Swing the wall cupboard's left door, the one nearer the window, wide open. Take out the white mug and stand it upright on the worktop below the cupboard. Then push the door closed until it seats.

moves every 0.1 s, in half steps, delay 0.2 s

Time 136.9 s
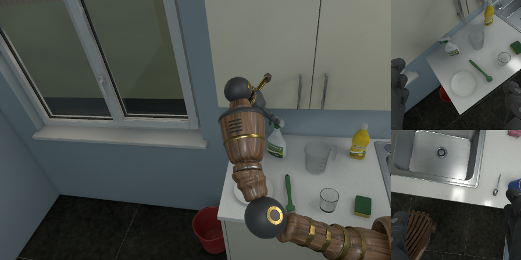C540 R763721396509591540600491498126t500425645i523574647m500574647r477574647e791679294 L532662463535573559557533425126t500576645i523426647m500426647r477426647e517664356

hold
R500504500e500504500 L500504500
R500518500e500518500 L500518500e500518500
R500534500e500536500 L500534500e500534500
R500544500e507558504 L500544500e497548501
R501548498e515576511 L500548500e493552501
R501546498e509564508 L501546498e496548500
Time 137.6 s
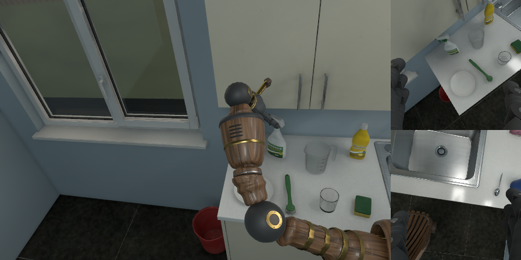C540 R763726396509591540600491498126t500425645i523574647m500574647r477574647e791684294 L532668463535573559557533425126t500576645i523426647m500426647r477426647e517669356

R501542498e500544500 L501542498e500544500
R501540498e498538499 L499540497e500542500
R498536499e494526494 L498536499e503534499
R498524499e484496488 L498522499e510520499
hold
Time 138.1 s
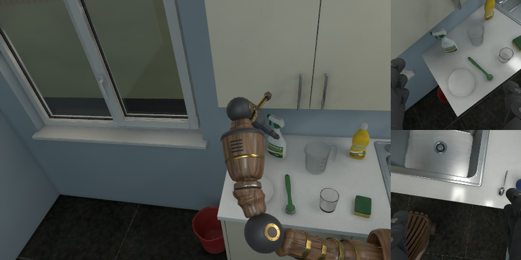C540 R763739396509591540600491498126t500425645i523574647m500574647r477574647e793700295 L532680463535573559557533425126t500576645i523426647m500426647r477426647e516682356

L501500498
hold
hold
hold
L481500496502500497500t500493500i500507500m500507500r500507500
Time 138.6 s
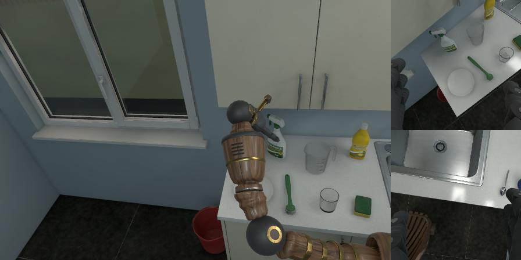C540 R763741395509591540600491498126t500425645i523574647m500574647r477574647e791699294 L532682463535573559557533425126t500576645i523426647m500426647r477426647e517684356

L460498489505502491500t500488500i500512500m500512500r500512500
R498498499 L433500481508504486500t500488500i500512500m500512500r500512500
L412508476511506481500t500491500i500511500m500511500r500511500
L411524480513508477500t500493500i500511500m500511500r500511500
L418536486511510476500t500494500i500511500m500511500r500511500
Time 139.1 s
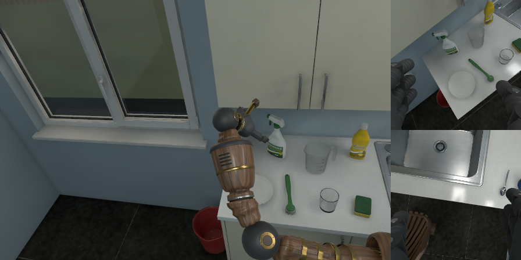C540 R764741395509591540600491498126t500425645i523574647m500574647r477574647e791699294 L522682460542567561558532425108t500564645i523438647m500438647r477438647e514691357

L438544495508512477500t500494500i500511500m500511500r500511500
L460546503507514479500t500493500i500511500m500511500r500511500
L478544511506514481500t500492499i500511500m500511500r500511500
L491538516505512482500t500491499i500511500m500511500r500511500
L503530523504510484500t500490500i500512500m500512500r500512500
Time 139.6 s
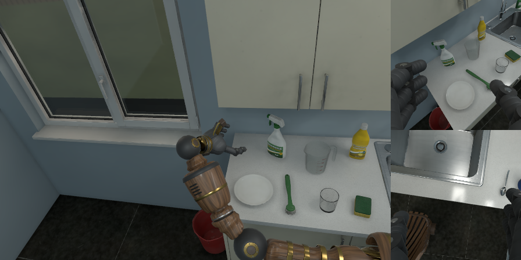C540 R763741396509591540600491498126t500425645i523574647m500574647r477574647e791699294 L505692458562549561556526422083t500556646i523455647m500455647r477455647e508714366

L517524530504510484500t500490500i500512500m500512500r500512500
L531518538503506486500t500490500i500512500m500512500r500512500
L541512546503504486500t500490500i500506500m500506500r500506500
L544520552505504482500t500489500i500505500m500505500r500505500
L546528558506506478500t500488500
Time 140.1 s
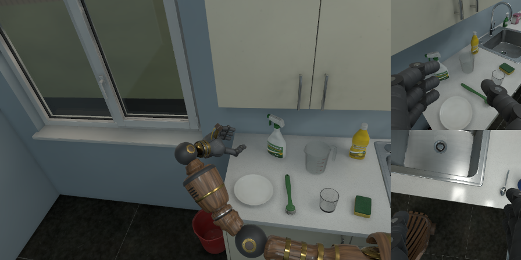C540 R763741396509591540600491498126t500425645i523574647m500574647r477574647e791699294 L509699467574536557553521418054t500543645i523471647m500471647r477471647e510724375

L549522555503506479500t500488500
L558508553502504480500t500493498i500505499m500505499r500505499
L569492552500500484500t500497500i500501500m500501500r500501500
L578480548499498486500t500497500
L584466542498498487500
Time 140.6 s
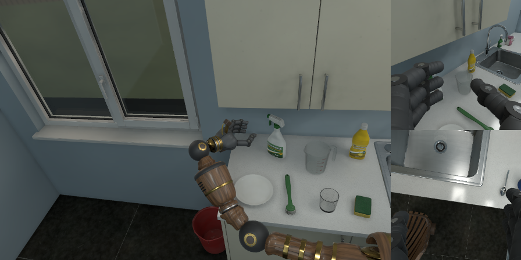C540 R763741396509591540600491498126t500425645i523574647m500574647r477574647e791699294 L524704482581520554553514416035t500529645i523476647m500476647r477476647e513733384

L587458537497496489500i500499500m500499500r500499500
L586452534493494492500
L582452530493494492500
L574454523495494493500
L562462516496494495500
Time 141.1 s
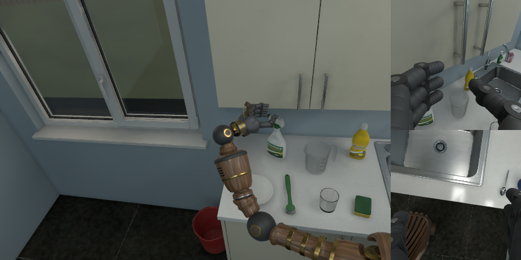C540 R763741396509591540600491498126t500425645i523574647m500574647r477574647e791699294 L547693493581514556556504418033t500527645i523475647m500475647r477475647e521740397

L543472508
L525482505499496497500
L511492501
hold
hold
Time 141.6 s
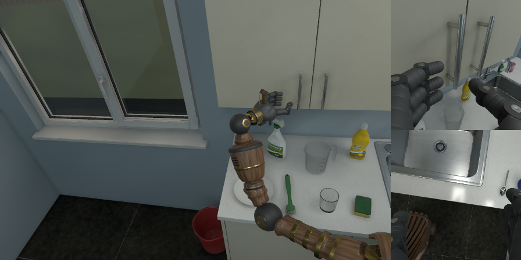C540 R764741396509591540600491498126t500425645i523574647m500574647r477574647e791699294 L560685497579513560560500420033t500527645i523475647m500475647r477475647e528742407

hold
L514500508t500495500i500505500m500505500r500505500
L530500517499500502500
L545500525t500495500i500505500m500505500r500505500
R502500501 L555502533499500502500t500495500i500505500m500505500r500505500
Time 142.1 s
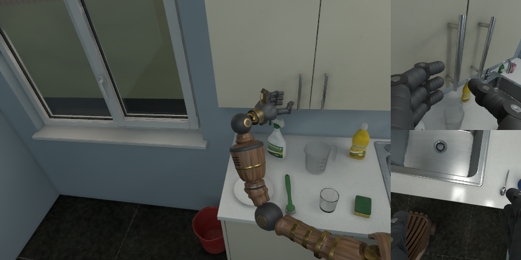C540 R763741396509591540600491498126t500425645i523574647m500574647r477574647e791699294 L562685498579513560560500420030t500525645i523477647m500477647r477477647e529742408

R500500496 L555500529t500495500i500505500m500505500r500505500
R500498496 L544500524t500495500i500505500m500505500r500505500
R497498501 L531504522t500495500i500506500m500506500r500506500
L522506522499500502500t500495500i500506500m500506500r500506500
R498500503 L518506517t500495500i500501500m500501500r500503500
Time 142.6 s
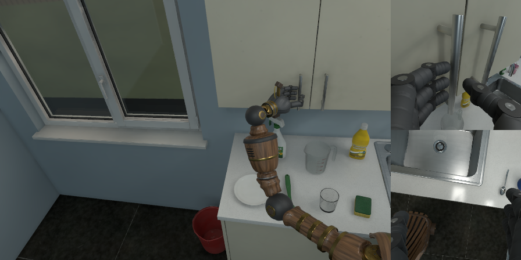C540 R764741395509591540600491498126t500425645i523574647m500574647r477574647e791698293 L577686507579514560560500420015t500517645i523484647m500485647r477485647e542744419

L516502509t500495500r500500499
L511498501t500495498i500504499m500504499r500503499
R500498496 L508498502t500484492i500511496m500511496r500510496
Lt500476486i500517494m500516494r500516494
Lt500477485i500515493m500514493r500516493
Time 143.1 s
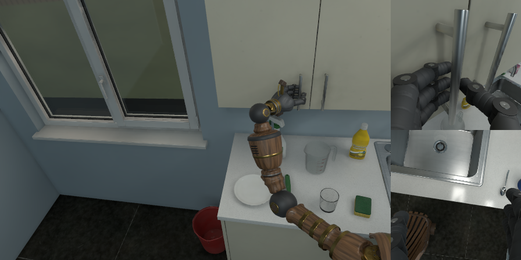C540 R764741395509591540600491498126t500425645i523574647m500574647r477574647e791699294 L579687509579515559560500420005t500511644i523488647m500488647r477488647e545744421

L494500499t500480488m500512495r500515494
R498498499 L490500497i500505498m500512495
L485500485498502499500i500502500
L481500469498508499500i500502500
R497498498 L476500457500510500500t500482490i500503499
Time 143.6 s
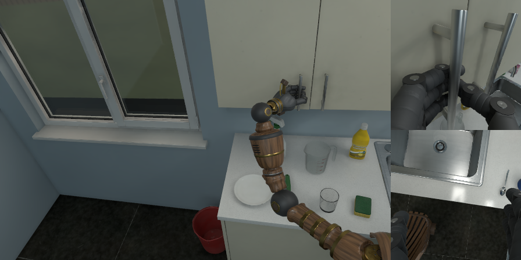C540 R764741396509591540600491498126t500425645i523574647m500574647r477574647e791699294 L581687509579515559560501420000t500503640i523502641m500493646r477495645e545744421

L473500446500512500500t500482489i500505498m500515493r500513494
L467500440497512501500t500482489
L464502441497512501500t500482489m500516493
L459502438500514500500
L453500437500516500500i500503498m500517492r500508496
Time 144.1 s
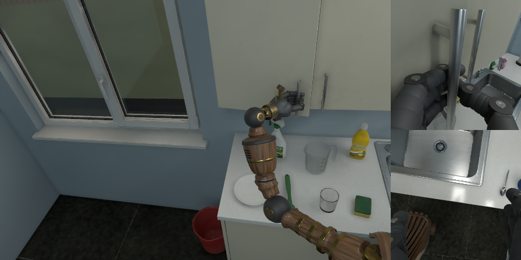C540 R764741396509591540600491498126t500425645i523574647m500574647r477574647e791699294 L576687497585516551551500414000t500502640i523503642m500491646r477497644e538744415

L447500436498516499500t500483489m500518492r500504499
L442500436498516499500r500504498
L437500437500516500500i500501500r500504498
L431500439500516500500m500519492
L429500442498514499500
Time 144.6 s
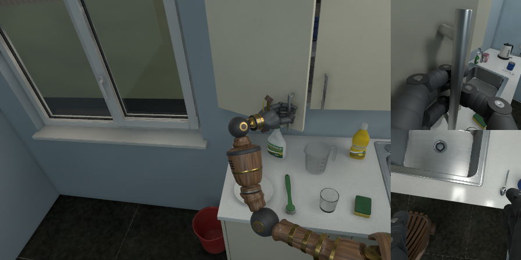C540 R764741395509591540600491498126t500425645i523574647m500574647r477574647e791699294 L563687480591516539539500408000t500500640i523507639m500490647r477504642e524741402

L427500446498514499500
L424500451501512498500t500483489i500501500
L424502455501510498500
L427504462500508496500
L434506470500508496500
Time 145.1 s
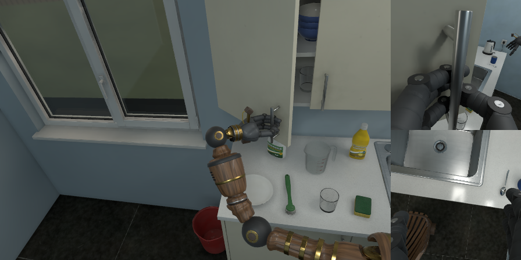C540 R764741395509591540600491498126t500425645i523574647m500574647r477574647e791699294 L545687464595515528528500404000t500500640i523508640m500490647r477505641e516735389

L452508480499506497500t500483489m500520491r500503499
L471508491499504497500
L488506498
hold
L499504502
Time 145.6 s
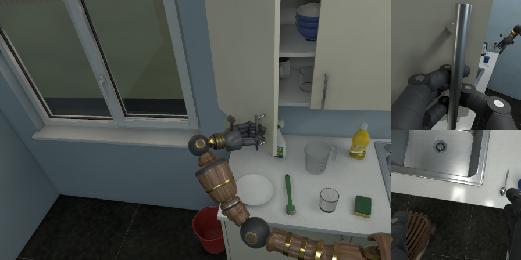C540 R764741395509591540600491498126t500425645i523574647m500574647r477574647e791699294 L532688458597511523523500403000t500499640i523508640m500490647r477506641e514732387

Lr500503499
L496504503500500500500m500519492r500502499
L490502501t500494495i500492503m500511494r500494501
L485500498499498497500t500513502i500477506m500495498r500480504
L482500499499496497500t500526505i500471506m500489499r500475505
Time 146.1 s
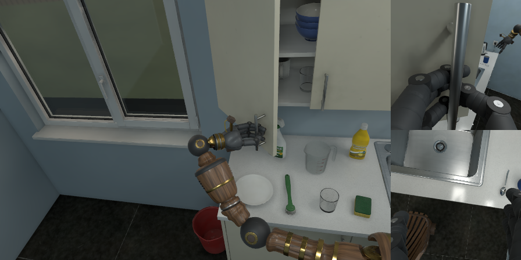C540 R764741395509591540600491498126t500425645i523574647m500574647r477574647e791699294 L532688458597511523523500403000t500499640i523508640m500490647r477506641e514732387

L481500496t500529505m500487500r500473504
L482496492501498498500t500521504i500485502m500486501
L483494490i500490501
R501500498 L478496490501496498500m500495500
L471496491501496498500
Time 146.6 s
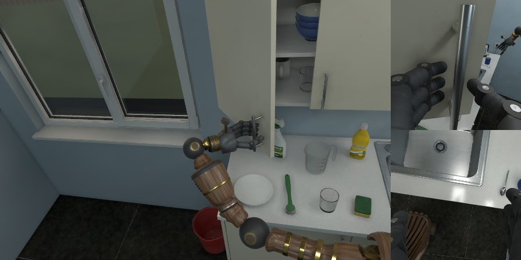C540 R763741396509591540600491498126t500425645i523574647m500574647r477574647e792700294 L527687457596509526526500403032t500526645i523478646m500476647r477476646e514731386

L461494487501494498500
L458490488502492497500
L466480490504488497500
L481468494503486499500
L492452489503484504500
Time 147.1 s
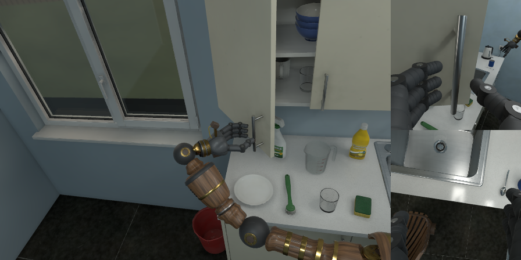C540 R763741396509591540600491498126t500425645i523574647m500574647r477574647e791700294 L517686454595507532532500405038t500529645i523473647m500473647r477474646e514729386

L503438486502482508500
L517434478502480513500
L528436470501480514500
L535442462500482516500
L543446460500484516500
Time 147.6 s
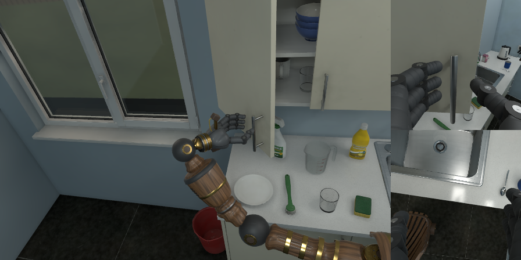C540 R763741396509591540600491498126t500425645i523574647m500574647r477574647e791699294 L519669449586514549549506413038t500529645i523473647m500473647r477474646e513725384

L549454461500484516500
L555460462502484517500
L560468462502482517500
L563474464503480515500
L566484473504480514500
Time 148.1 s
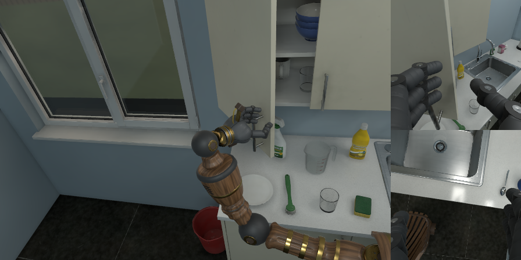C540 R763741396509591540600491498126t500425645i523574647m500574647r477574647e791699294 L531658440575526561559515421038t500529645i523473647m500473647r477474646e513723385

L569492483504478514500
L573502500505476512500
L575510514504476509500
L570518523502474508500
L566520530503474506500
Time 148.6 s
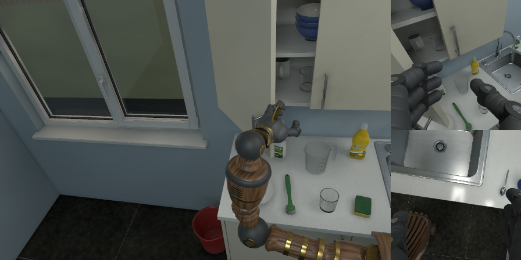C540 R763741396509591540600491498126t500425645i523574647m500574647r477574647e791699294 L550657436555532577573526437038t500529645i523473647m500473647r477474646e512723382

L559526538503474502500
L552532545504472500500
L545538551504472500500
L537540553504474497500
L526542556505472496500
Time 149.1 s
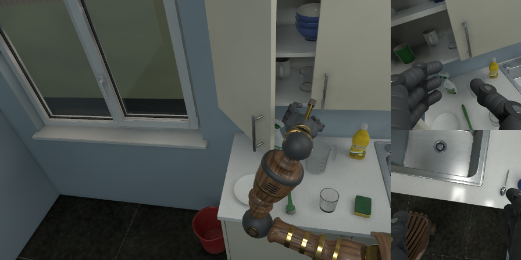C540 R764741395509591540600491498126t500425645i523574647m500574647r477574647e791700294 L567665448530531590587531461038t500529645i523473647m500473647r477474646e518727395

L518542558506472494500
L506542558506474494500
L497542558506474494500
L490540559506474494500
L485538560505474496500
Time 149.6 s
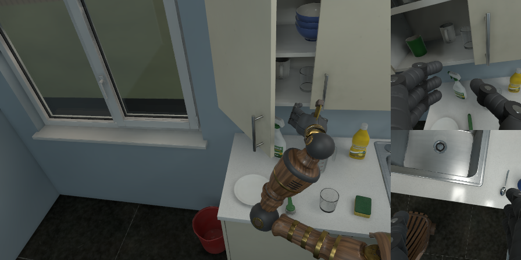C540 R764741396509591540600491498126t500425645i523574647m500574647r477574647e791700294 L571677465507525597595527486038t500529645i523473647m500473647r477474646e526737404

L477536562505474496500
L470532561503474495500
L462528556503476495500
L456522553502478497500
L447516546499480497500
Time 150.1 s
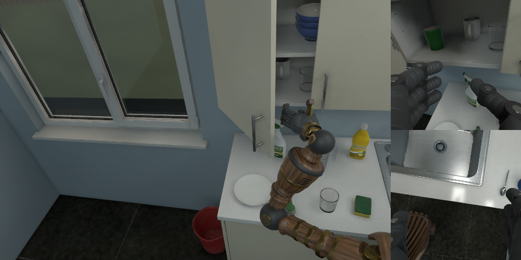C540 R764741396509591540600491498126t500425645i523574647m500574647r477574647e791700294 L564686480487522597597523508038t500529645i523473647m500473647r477474646e534748411

L444510539499482497500
L440504533499484497500
L441500527499488497500
L444498519498490499500
L444498514497494498500
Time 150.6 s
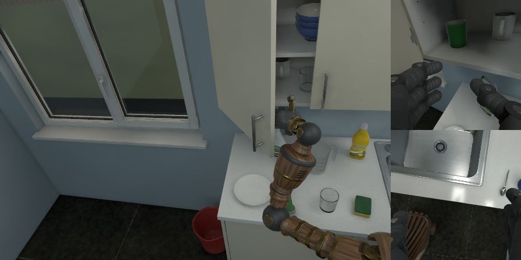C540 R763741396509591540600491498126t500425645i523574647m500574647r477574647e791700294 L549689492472523593595520524038t500529645i523473647m500473647r477474646e537752412

L441494511497496498500
L437492510
L431494512497502498500
L430494514497504498500
L434494516497506498500r500499501
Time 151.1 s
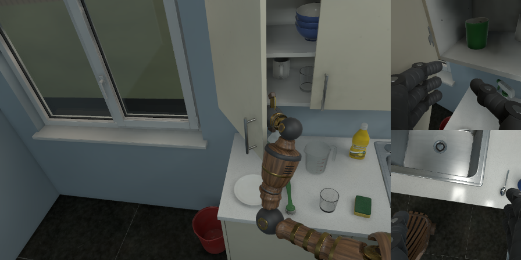C540 R764741396509591540600491498126t500425645i523574647m500574647r477574647e791700294 L533688496468526591594519528038t500529645i523473647m500473647r477474646e530747407

L439496519497508496500
L444496522497510496500r500499500
L447496521499512497500
L454498520499514497500
L458500518499512497500
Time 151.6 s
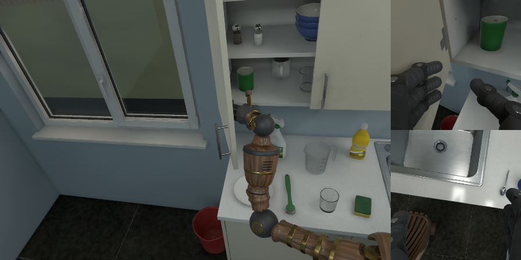C540 R764741396509591540600491498126t500425645i523574647m500574647r477574647e791700294 L515687501476530592596517520038t500529645i523473647m500473647r477473647e523741401

L462500518499512497500
L470502517501512498500
L475502516501510498500
L477502512501510498500
L480502512501510498500
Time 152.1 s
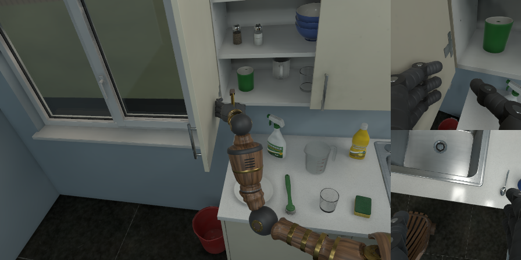C540 R763741396509591540600491498126t500425645i523574647m500574647r477574647e791700294 L505688506488531594599515508038t500529645i523473647m500473647r477473646e523738401

L481502510501508498500
L486502508501506498500
L489502508501506498500
L490502506500506500500
L491500504500504500500
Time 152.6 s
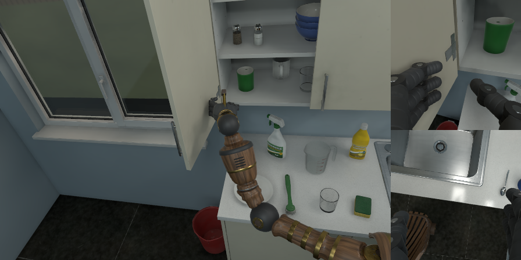C540 R763741396509591540600491498126t500425645i523574647m500574647r477574647e791700294 L500688509496531595599513500038t500529645i523473647m500473647r477473646e525736403

hold
hold
R499498497 L499498497
hold
L498500499
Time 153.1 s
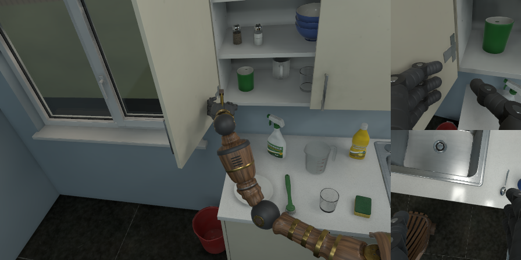C540 R764741395509591540600491498126t500425645i523574647m500574647r477574647e791700294 L499689511499531595599513497038t500529645i523473647m500473646r477473646e526735405

hold
hold
L512500507501502498500
L530498512501504498500
L544498520503504499500
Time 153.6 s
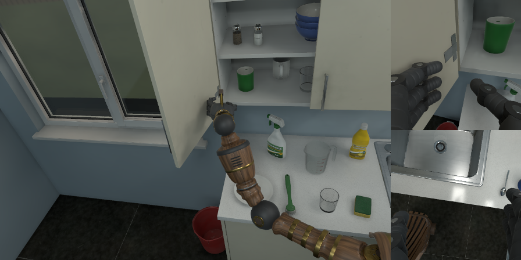C540 R763740396509591540600491498126t500425645i523574647m500574647r477574647e790697293 L500689511499531595599512497038t500529645i523473647m500473646r477473646e526735405

L554500526502506497500
L562502532502508497500
L567502535502508497500
L578502537503508495500
L586502539504508493500
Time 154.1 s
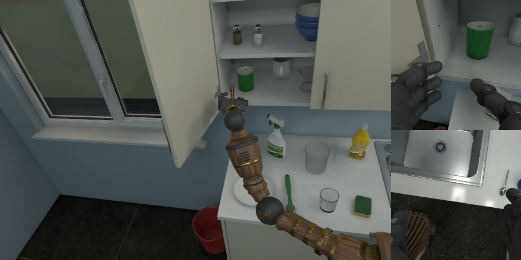C540 R763741396509591540600491498126t500425645i523574647m500574647r477574647e791699294 L513689518505529596599510492038t500529645i523473647m500473646r477473646e530737410

L589502541503508495500
L591502542503508495500
L591504542505508496500
L589504541506510494500
L588504540504510493500
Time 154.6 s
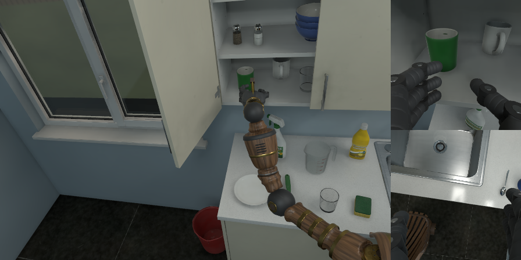C540 R764741396509591540600491498126t500425645i523574647m500574647r477574647e791699294 L538690529513526596599505485038t500529645i523473647m500473646r477473646e542741420

L586502539503508495500
L578502532503506495500
L563502526502506497500
L542502519502504497500
L523500508
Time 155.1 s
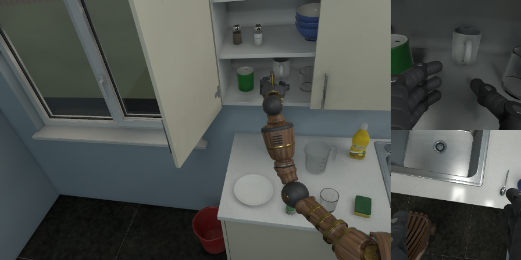C540 R764741396509591540600491498126t500425645i523574647m500574647r477574647e791699294 L562691541522522595597501477038t500529645i523473647m500473646r477473646e559743429

R497498496 L507500499
L504498500
R503500499
L503500502
hold
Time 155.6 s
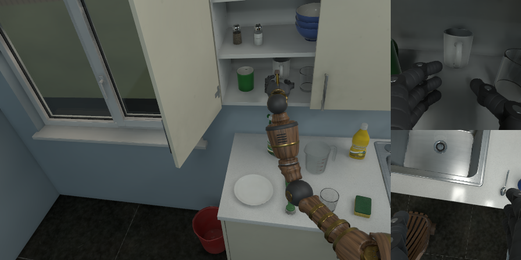C540 R763741396509591540600491498126t500425645i523574647m500574647r477574647e791699294 L565691542523521595597500476038t500529645i523473647m500473646r477473646e561743430

hold
hold
R497500501 L493498496
L491498495
hold
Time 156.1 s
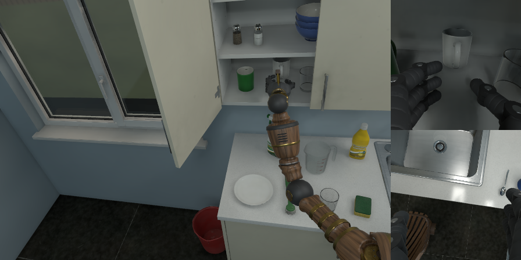C540 R764741395509591540600491498126t500425645i523574647m500574647r477574647e792701294 L566691542523521595597500476038t500529645i523473647m500473646r477473646e562743430

hold
hold
L504500514500502500500
L508504530500504500500
L515504543500504500500
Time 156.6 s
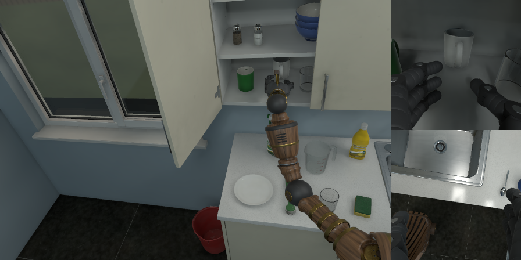C540 R763741396509591540600491498126t500425645i523574647m500574647r477574647e791699294 L565691542523521595597500476038t500529645i523473647m500473646r477473646e561743430

L516504550502504501500
L513506555
R499498502 L508508555500500500500
L509508546
R500500500 L511506534
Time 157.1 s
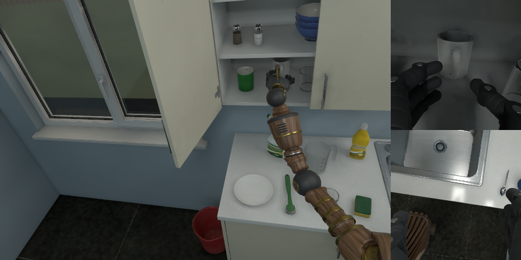C540 R763741396509591540600491498126t500425645i523574647m500574647r477574647e790697293 L569693557527521594596500472038t500529645i523473647m500473646r477473646e570731434

R501500498 L509502525
R500498496 L504502521
R499498493 L506502515
L508502511
L509502509
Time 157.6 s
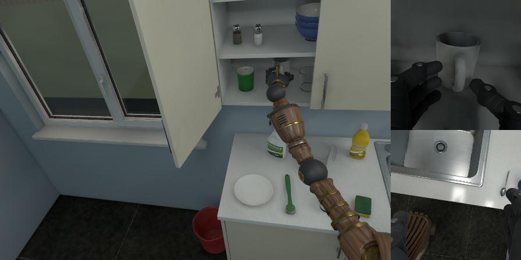C540 R763740396509591540600491498126t500425645i523574647m500574647r477574647e790697294 L570695564527521594596500473038t500529645i523473647m500473646r477473646e573722435

R502500501
hold
L497498496
hold
L497500498
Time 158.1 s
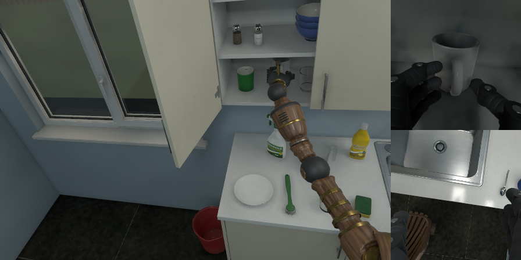C540 R764741396509591540600491498126t500425645i523574647m500574647r477574647e791700294 L572695565527521594596500473038t500529645i523473647m500473646r477473646e575719435

hold
L500500500
hold
L501498498
L504498500
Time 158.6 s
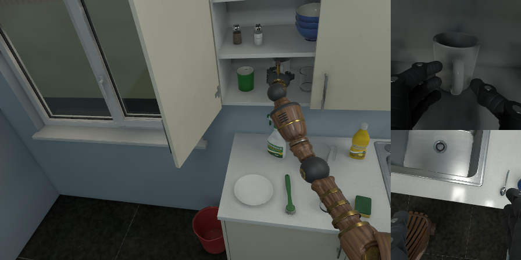C540 R764741396509591540600491498126t500425645i523574647m500574647r477574647e791699294 L572695565527521594596500473038t500529645i523473647m500473646r477473646e574719435

L505498503
hold
hold
hold
Lt500496500i500504500m500503500r500503500
